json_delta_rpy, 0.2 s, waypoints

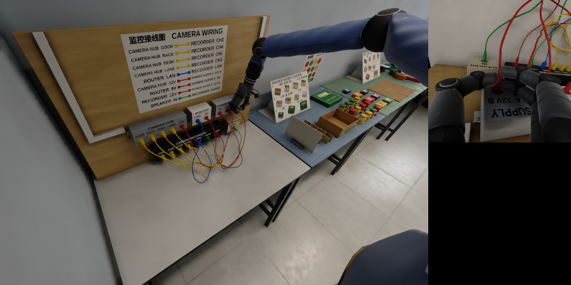R 860 -582 213, 11 20 -97, 0 98 20, 1, tips 0 -13 159, 15 9 160, -15 11 161. Base. Camera 288 185 822, 51 -53 -68, -68 -73 6

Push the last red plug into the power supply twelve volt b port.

{"arm": {"position": {"x": 9.7, "y": -0.6, "z": 1.2}, "rotation": {"roll": 0.0, "pitch": -0.1, "yaw": 0.0}, "thumb": {"thumb_x": 0.0, "thumb_y": 19.8, "thumb_z": -14.0}, "index": {"index_x": 0.0, "index_y": -15.9, "index_z": -9.9}, "middle": {"middle_x": 0.0, "middle_y": -18.2, "middle_z": -11.0}}, "base": {"forward": 0.1, "left": 0.0, "turn_left": 0.0}}
